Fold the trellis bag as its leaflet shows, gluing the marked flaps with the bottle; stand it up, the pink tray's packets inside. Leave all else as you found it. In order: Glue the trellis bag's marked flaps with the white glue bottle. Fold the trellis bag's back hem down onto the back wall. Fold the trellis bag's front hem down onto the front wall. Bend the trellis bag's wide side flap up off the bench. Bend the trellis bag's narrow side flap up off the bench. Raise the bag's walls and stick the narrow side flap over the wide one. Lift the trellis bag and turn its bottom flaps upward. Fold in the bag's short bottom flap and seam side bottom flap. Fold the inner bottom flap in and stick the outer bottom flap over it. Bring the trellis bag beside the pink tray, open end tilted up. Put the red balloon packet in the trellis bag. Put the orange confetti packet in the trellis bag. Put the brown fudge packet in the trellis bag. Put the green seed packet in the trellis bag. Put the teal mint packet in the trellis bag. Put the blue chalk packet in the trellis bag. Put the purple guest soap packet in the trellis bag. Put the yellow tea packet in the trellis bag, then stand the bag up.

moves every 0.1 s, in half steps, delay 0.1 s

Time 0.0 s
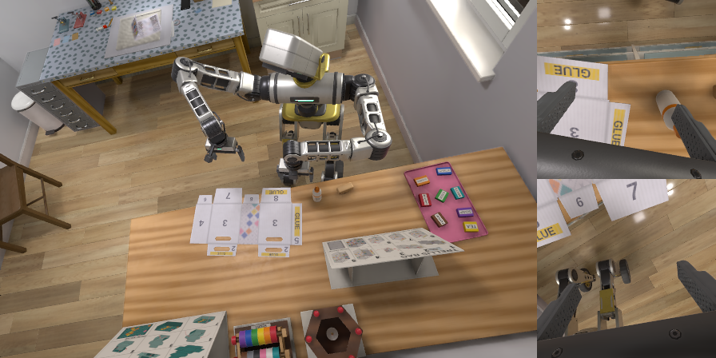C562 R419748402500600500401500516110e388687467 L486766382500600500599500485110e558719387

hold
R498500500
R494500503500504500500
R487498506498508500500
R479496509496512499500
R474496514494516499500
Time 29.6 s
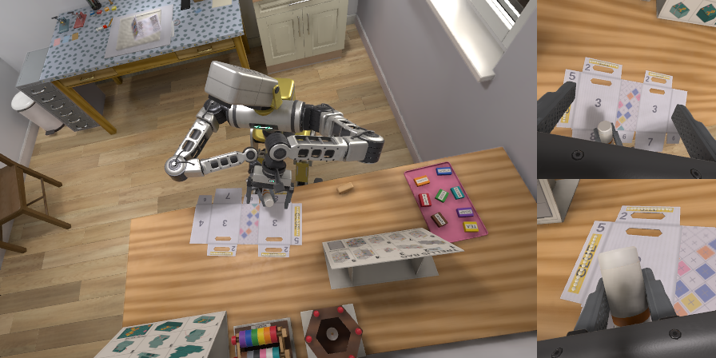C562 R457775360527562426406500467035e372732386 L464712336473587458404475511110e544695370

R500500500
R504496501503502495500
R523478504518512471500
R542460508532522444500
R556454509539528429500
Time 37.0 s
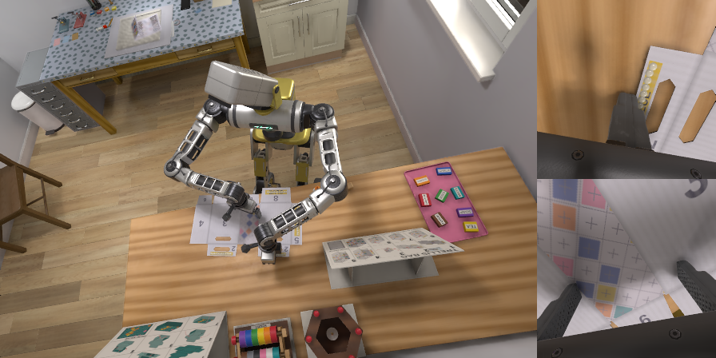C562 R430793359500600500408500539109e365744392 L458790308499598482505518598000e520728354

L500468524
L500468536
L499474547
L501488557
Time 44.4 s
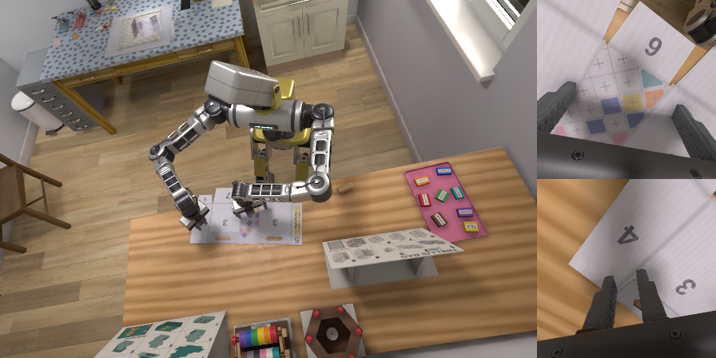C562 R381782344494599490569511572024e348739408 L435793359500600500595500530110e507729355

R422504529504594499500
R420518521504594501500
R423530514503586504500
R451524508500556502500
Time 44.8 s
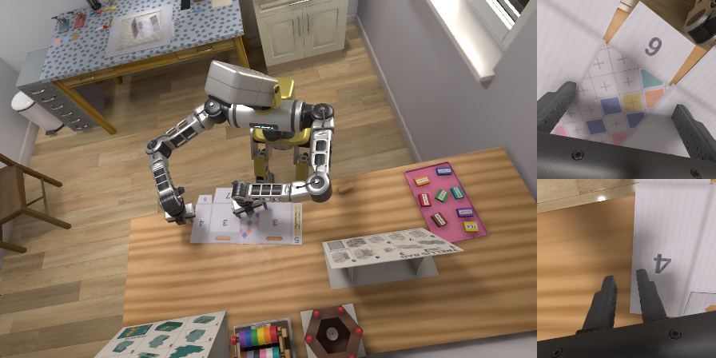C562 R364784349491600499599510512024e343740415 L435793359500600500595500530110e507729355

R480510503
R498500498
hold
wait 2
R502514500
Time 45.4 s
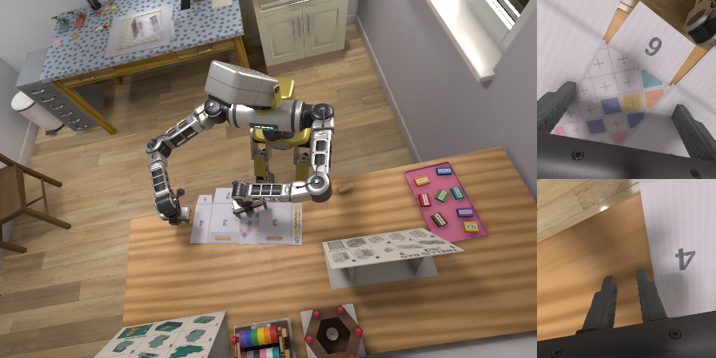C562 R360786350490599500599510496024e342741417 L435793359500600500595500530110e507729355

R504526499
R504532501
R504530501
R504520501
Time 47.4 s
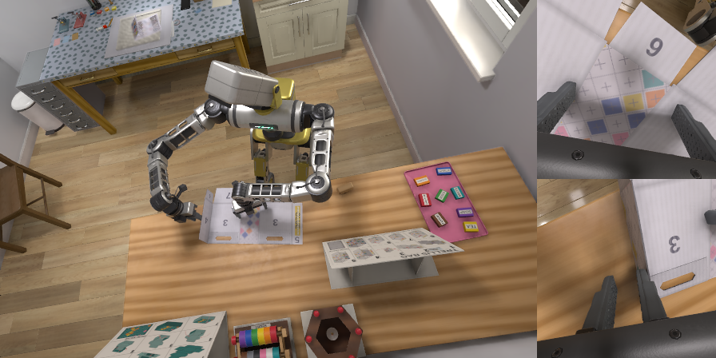C562 R381777349529596499596471496024e343742416 L435793359500600500595500530110e507729355

R520508497500500486500
R482502499500500498500
R448494502500500512500
R428488503502500524500
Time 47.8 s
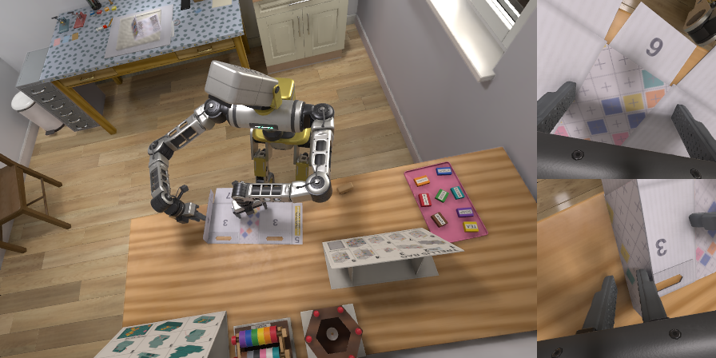C562 R382778349534594498594466496024e343744417 L435793359500600500595500530110e507729355

R427482501501500530500 L502504500500498500460
R460468500501500534500 L511478502500494500460e514478500
R498454498502500536500e512460472 L525450504500482500460
R544466497500500526500e518460463 L546446495500448498460
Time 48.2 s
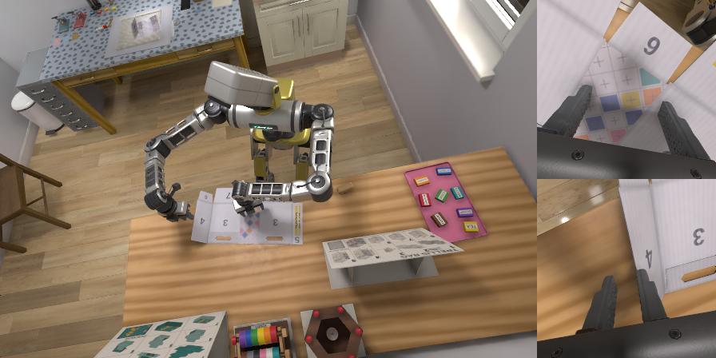C562 R371773350513599500599487496024e342739417 L437790359500600500594500533068e508727355

R572488497500500514500e521478466 L564464484499414496460
R587502498501500506500e525482464 L573480478499396496487
R589504498501500504500e526480461 L577488478497392496500
R587508498501500504500 L579496477497392496500
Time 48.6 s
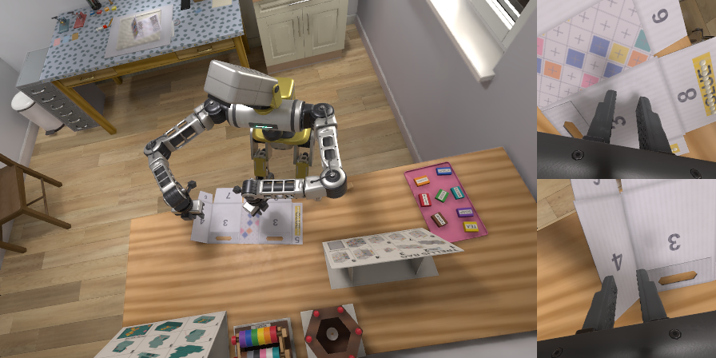C562 R386770349502600500600498496024e347733409 L450782356502600500558499582024e519720355

R582510495501500504500 L579498475495394497500
R572514497 L579500475495394497500
R562520498 L579502477495394495500
R557524499 L579502477495394495500e560490521
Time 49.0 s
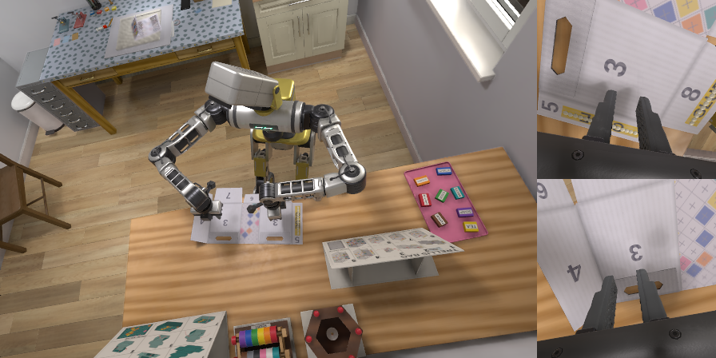C562 R401772348499600500600501496024e354732400 L465782351504600499493501600024e534720357

R554526497 L579502475493394495500
R554528497 L575504478491392497500
R552530498 L572506480491392495500
R552528498 L575516486491394495500
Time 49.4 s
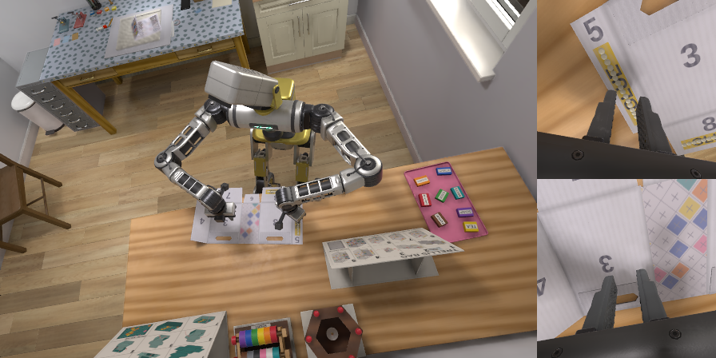C562 R413777348500600500600500496024e360734395 L482783346507600500425506566024e547719362

R554528497 L575524490491402495500
R555528499 L550520496493438497500
R550526498 L518508499498476498500
R530516499 L500500500
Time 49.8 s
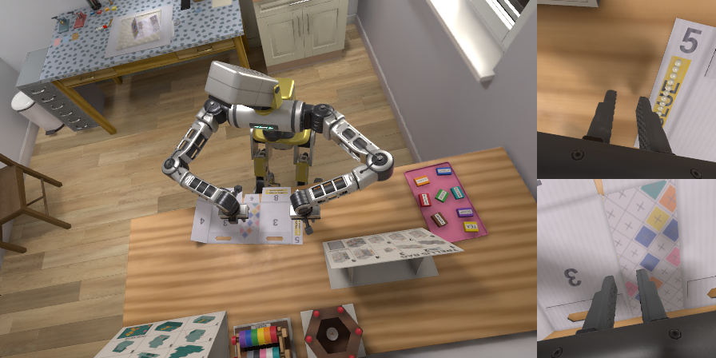C562 R426784347500600500600501496024e367737390 L496786344510599500401510505024e557721368

R512506500
hold
hold
hold
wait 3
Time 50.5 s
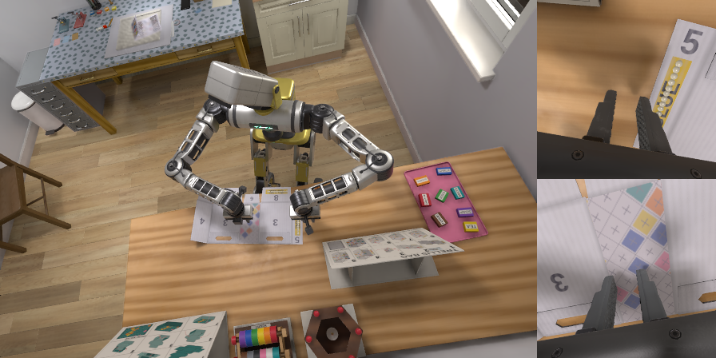C562 R429785347500600500600500496024e370738388 L496786344511599500401511504024e557721368

hold
R500526500 L500512500e500496500
R500548500 L498524500
R500548500 L498530500
R500528500 L498530500
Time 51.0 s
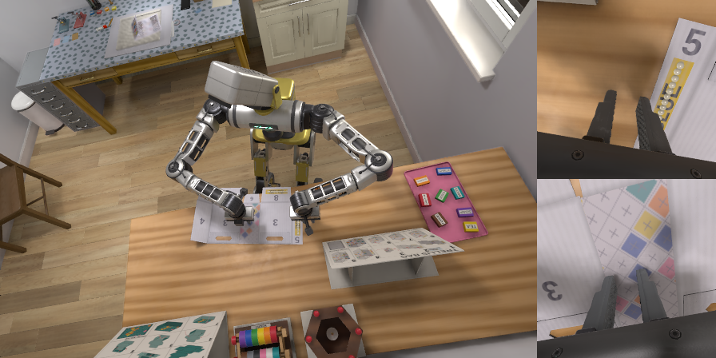C562 R429791347500600500600500496024e370741389 L495789344511599500401511504024e557721367

R500514500 L496518501
L492508499
L490502500
L488502500500500502500
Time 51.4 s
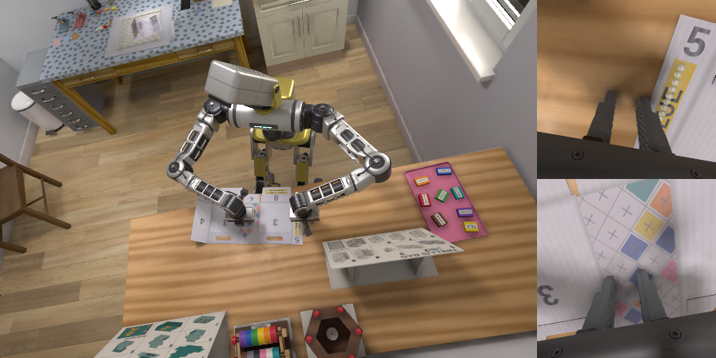C562 R429793347500600500600500496024e370742389 L495792344511599500401511504024e556723366

L492498499499500506500
L492494499500500514500
L490488500502500526500
L486486500502502536500
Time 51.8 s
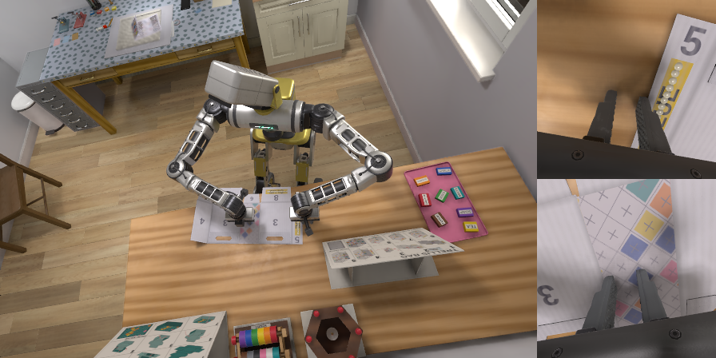C562 R429793347500600500600500496024e370742389 L494792344505600500400505504024e557723367

L480484499500502540500
L478484500500500540500
L470486501502500540500
L468488501502500538500
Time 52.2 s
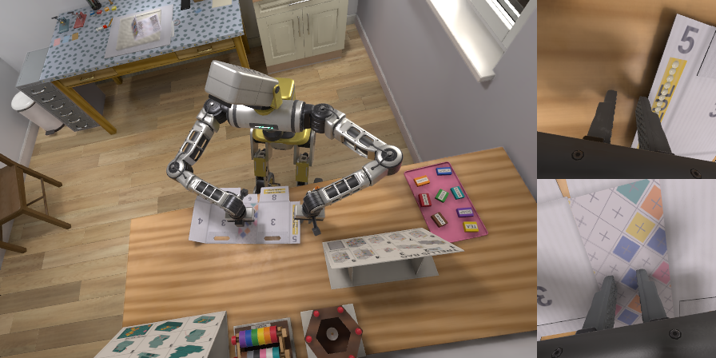C562 R429793347500600500600500496024e370742389 L491789344478598501403478504024e566726374

L467492499500500524500
L469494499500500510500
L468498501
L472500500
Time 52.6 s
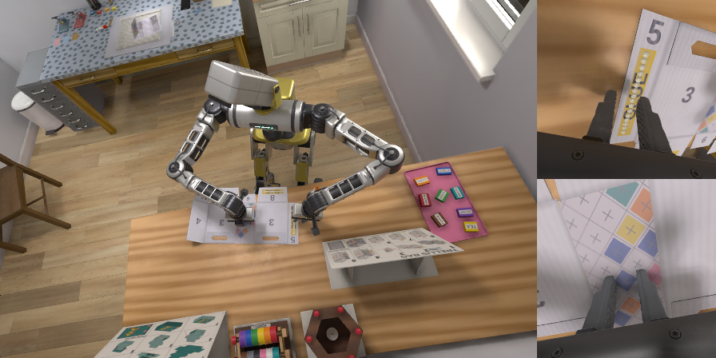C562 R429793347500600500600500496024e370742389 L484787345464593501407464504024e569728376

L484502499
L496504499
L510512498
L520518499
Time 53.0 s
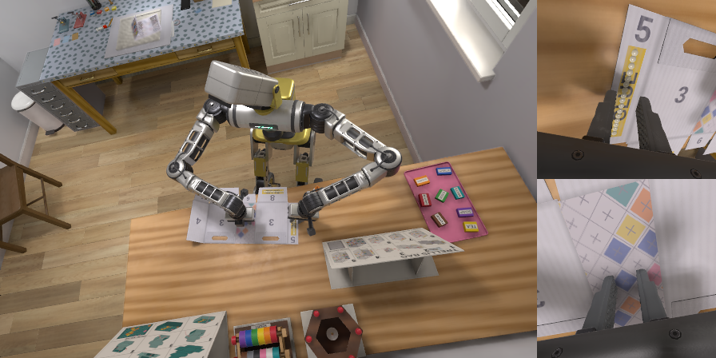C562 R429793347500600500600500496024e370742389 L481788345464593501407464504024e566728374

L516514497
hold
hold
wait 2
R498514500 L516500499500500474500e476478479
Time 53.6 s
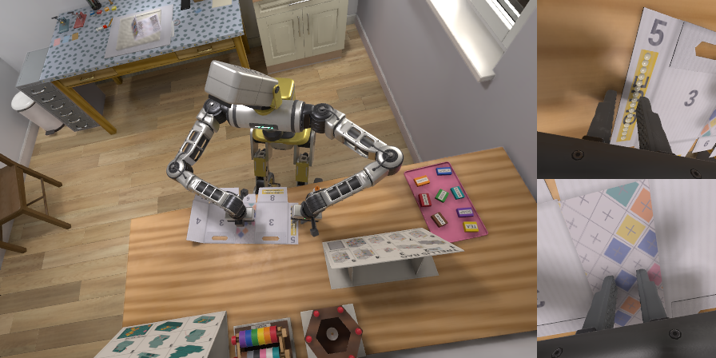C562 R429793347500600500600500496024e370742389 L484790345464593501407464504024e568729376

L530498497498500448500e451460459
R498518500 L534496497498500436500
L532500497498500439500
L520512497498500462500
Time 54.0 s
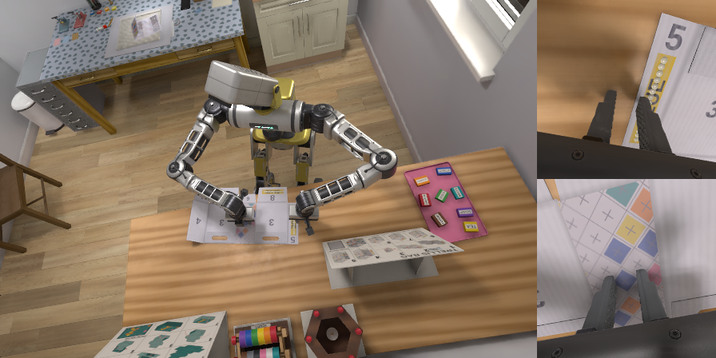C562 R429793347500600500600500496024e370742389 L489790345493600500400493505024e559723369

L504524499499502484500
L496520499
L489508498
L488504498
